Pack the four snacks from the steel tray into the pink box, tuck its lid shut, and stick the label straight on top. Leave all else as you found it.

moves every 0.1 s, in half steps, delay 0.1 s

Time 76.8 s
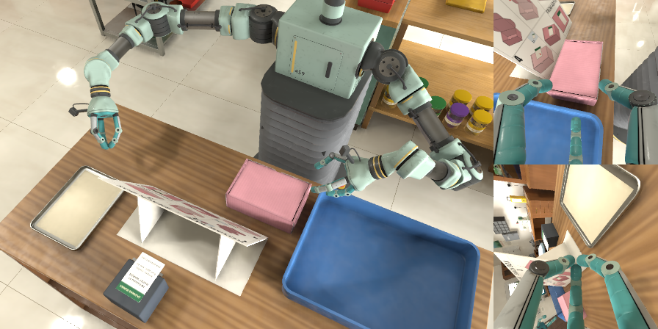C555 R387734429513555418545570554005t500490647i509505647m492505646e422692534 L553724389424563512489470595081t500548647i542476647m458476647e655724400

R453496507502526484500
hold
hold
hold
hold
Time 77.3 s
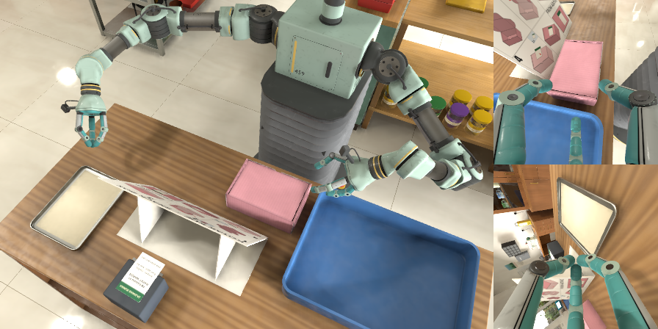C555 R377734431505556417562564547005t500490647i509505647m492505646e422692531 L553724389424563512489470595081t500548647i542476647m458476647e655724400

hold
hold
R504496502
hold
hold
R504496500
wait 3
R502496502 B499496506
B496488515
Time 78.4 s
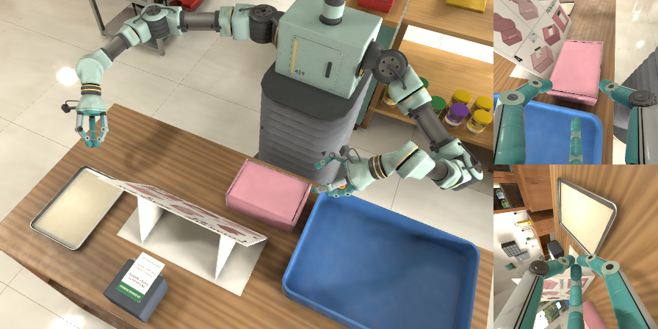C555 R378734430505556417561564547005t500490647i509505647m492505646e422692531 L553724389424563512489470595081t500548647i542476647m458476647e655724400

B493478528
B491469539
B490461550
B488453559
B486446567
